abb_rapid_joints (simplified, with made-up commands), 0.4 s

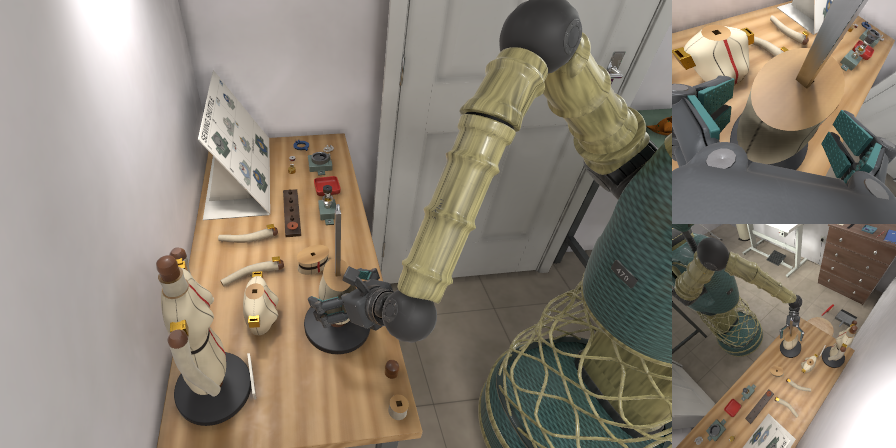R joints 135 -5 27 99 -77 -75 -39, 793 -126 900, 30 -76 -58, -93 -37 0, 112. Torso joints 485. Base. Camera 953 426 1614, -20 -71 -67, -96 27 0
MoveAbsJ [134.9,-4.7,26.8,98.6,-76.8,-75.3,-39.5], v10, fine, tool0;
g_MoveTo 112.0;
Set_torso [485.3];
Set_base [0.0,0.0,0.0];

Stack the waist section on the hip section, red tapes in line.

MoveAbsJ [137.7,-4.6,28.8,98.8,-74.9,-76.1,-41.1], v150, fine, tool0;
Set_base [-0.1,0.0,0.0];
